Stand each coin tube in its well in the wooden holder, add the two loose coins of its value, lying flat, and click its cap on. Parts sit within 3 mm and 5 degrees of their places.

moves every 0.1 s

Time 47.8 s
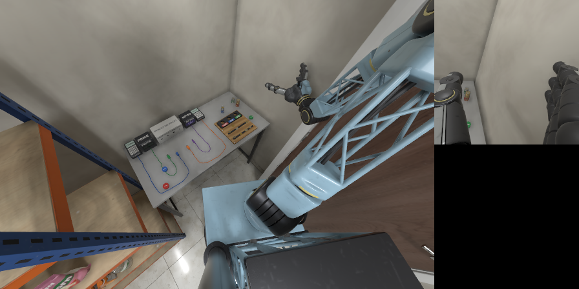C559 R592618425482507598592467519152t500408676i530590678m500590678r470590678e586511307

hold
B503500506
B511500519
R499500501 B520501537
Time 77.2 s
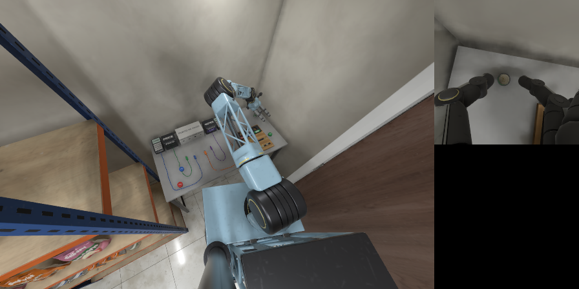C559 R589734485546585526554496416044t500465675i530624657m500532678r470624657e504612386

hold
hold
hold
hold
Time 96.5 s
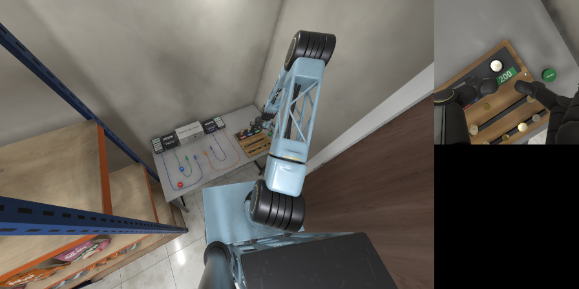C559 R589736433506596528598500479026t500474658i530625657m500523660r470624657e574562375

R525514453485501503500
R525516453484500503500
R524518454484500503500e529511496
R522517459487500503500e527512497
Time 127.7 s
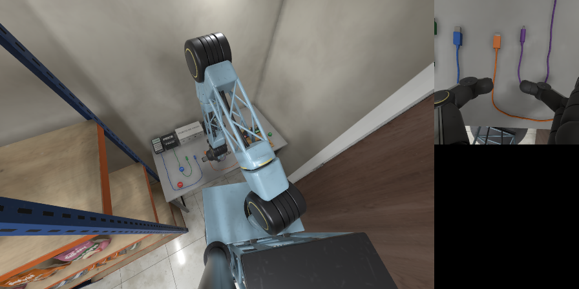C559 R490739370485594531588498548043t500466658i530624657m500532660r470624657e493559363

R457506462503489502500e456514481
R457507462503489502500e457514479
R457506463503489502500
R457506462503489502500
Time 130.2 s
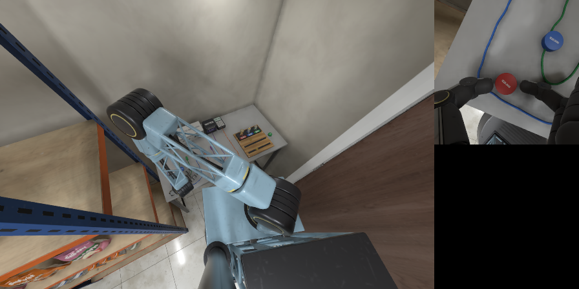C559 R435753323469590532568497573043t500466658i530624657m500532660r470624657e443578324

hold
Rt500504500m500498500
Rt500507500m500495500
Rm500491500
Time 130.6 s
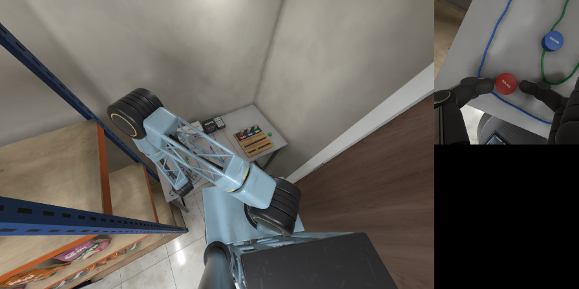C559 R435752323469590532568497573039t500468658i530624657m500530660r470624657e443578324

Rm500489500
Rt500503500m500495500
Rt500499500m500499499
Rt500501498i500498501m500496497r500498501
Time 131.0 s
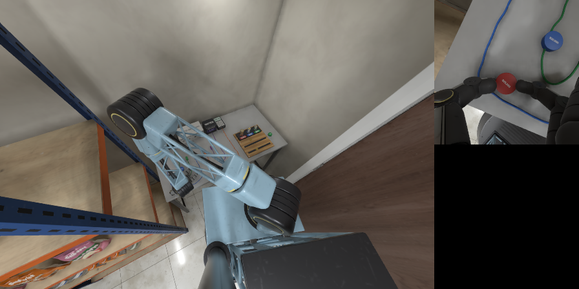C559 R435752323469590532568497573031t500471659i530624657m500525661r470624657e443578324

Rt500502497i500494505m500493496r500494505
Rt500504498i500492506r500492506
R500498500t500505498i500492506m500492497r500492506
R501495501i500492506r500492506
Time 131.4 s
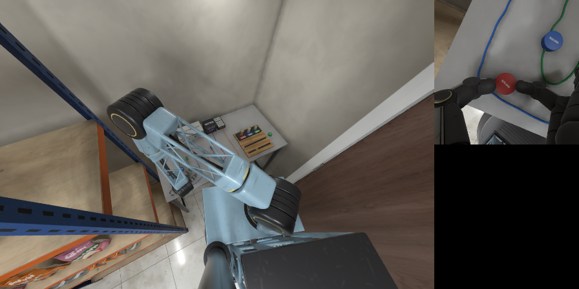C559 R435752323469590532568497573030t500471658i530617663m500524660r470619662e443578323

R503488503500500500500t500506498i500492505r500492506
R507481506i500492505r500492505
R518478516i500492505r500492505
R529480526i500492505r500492505
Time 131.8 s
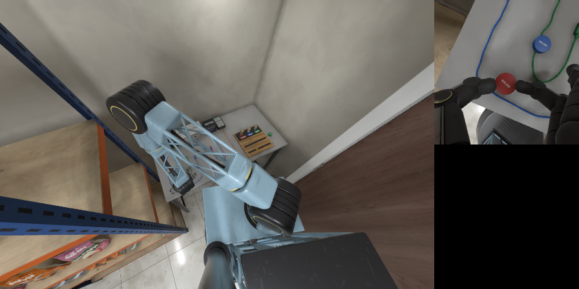C559 R438746326470590532568497573030t500471658i530607669m500524660r470609669e448571326

R538485534500502500500i500492505r500492505
R541489536500505500500i500491504r500492505e529491534
R542492537500508500500i500493504r500491504e529494533
R542493538500509500500e531494533
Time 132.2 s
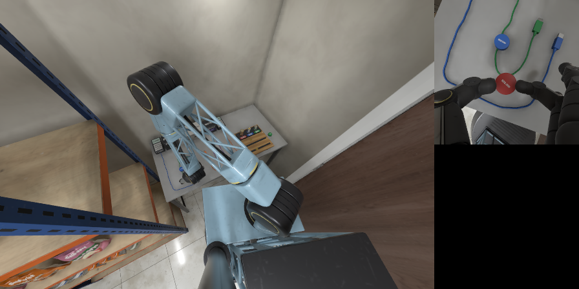C559 R454741340472590534572497569030t500471658i530597675m500524660r470599674e460566339

R542494539500509500500e533494532
R543493538500509500500e535493530
R542493538500510500500e536492528
R542493538500510500500e537491526
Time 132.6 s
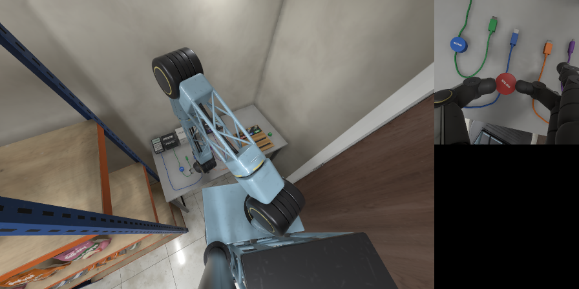C559 R471738356476590537581497559030t500471658i530596676m500524660r470595676e474563352

R542494538500510500500e537491524
R543493538500510499500
R542493538501510499500
R542493538501511500500
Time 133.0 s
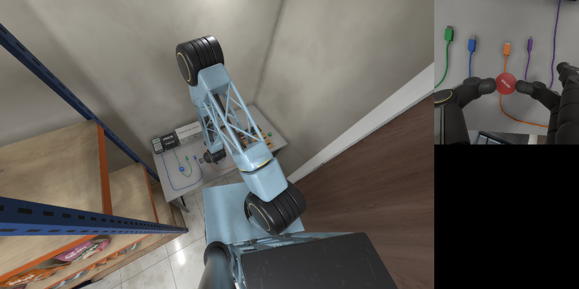C559 R489735372482590540588497547030t500471658i530596676m500524660r470595676e489560361

R542493538500511500500
R542493538500511500500e538489512
R542493538500510500500e536490509
R542494538500510500500e535491508
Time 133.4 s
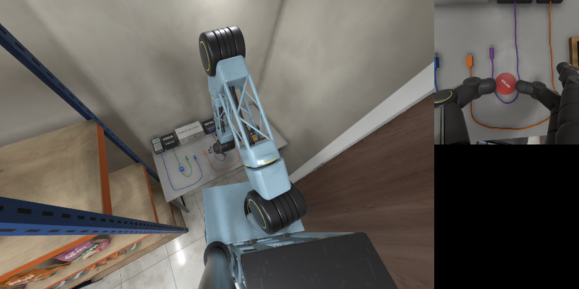C559 R506733387488590543594497534030t500471658i530596676m500524660r470595676e506556367

R542493539500510499500
R543493538500510499500
R542493538500509500500
R542493538501509500500
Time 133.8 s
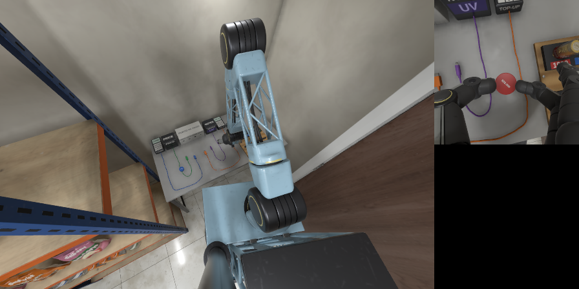C559 R524730403494590543598497520030t500471658i530596676m500524660r470595676e521552369

R543493539501509500500
R541493537500508500500e531496504
R540494536500505500500e532498504
R538496534500503499500
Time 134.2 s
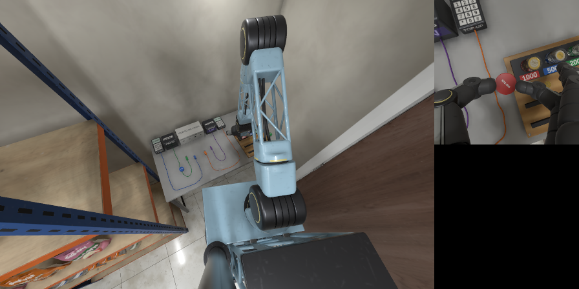C559 R539728416498590544599497510030t500471658i530596676m500524660r470595676e535551371

R532500529
R525503523
R516506514
R509508507
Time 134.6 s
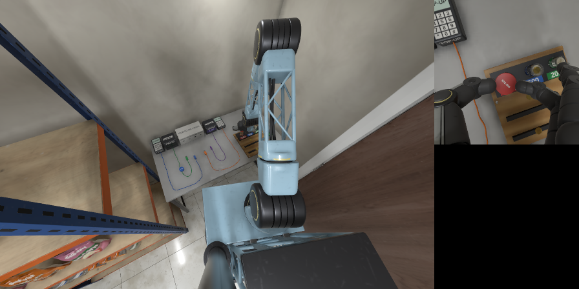C559 R551728427500590544600496509030t500471658i530596676m500524660r470595676e545554373

R503506502500500501500
R500503501
hold
hold
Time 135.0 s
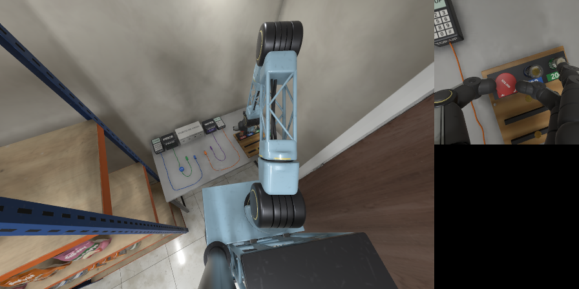C559 R552730428499590544600497509030t500471658i530596676m500524660r470595676e547555374

hold
R500501500
R500502499
R500503499
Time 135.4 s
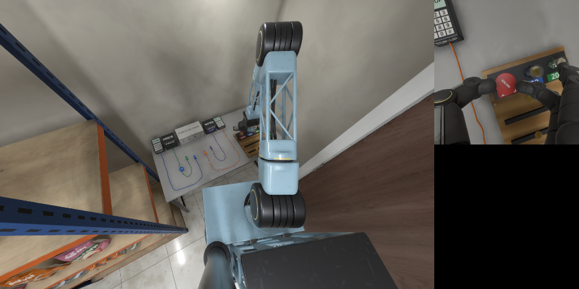C559 R552730428499590544600497509030t500471658i530596676m500524660r470595676e547556374

R500504500
R500504500
R500504500
R500504500
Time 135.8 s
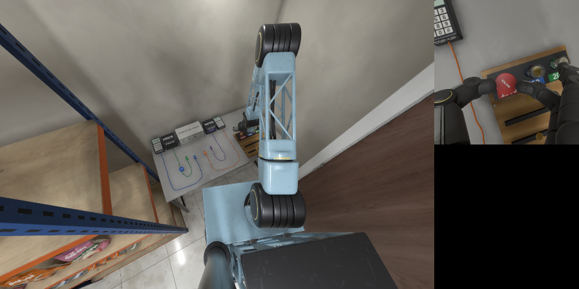C559 R552732428499590544600497509030t500471658i530596676m500524660r470595676e547557375

hold
hold
hold
R500505499t500509496i500502499m500487495r500502499
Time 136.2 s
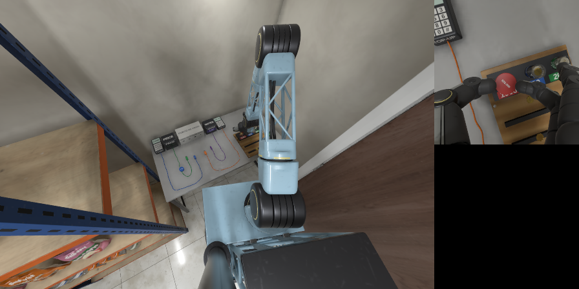C559 R552733428499590544600497509030t500471658i530596676m500524660r470595676e547557376

R500509499t500513494m500481491
R500512499i500501499m500480491r500501500
R500513499r500499501
Ri500499500m500479491
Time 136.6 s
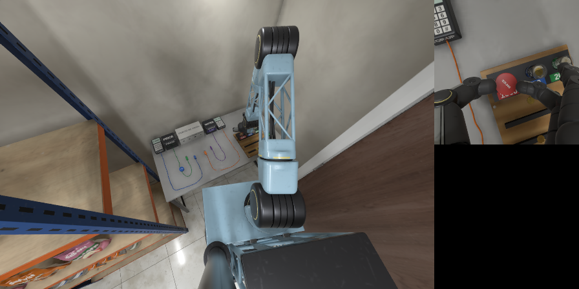C559 R552734429499589545600497509031t500471657i530597676m500525659r470597675e547559377

R500512499i500498501r500498501
hold
hold
R500506499t500506498m500489496
R500501499t500500501i500501499m500499500r500501500
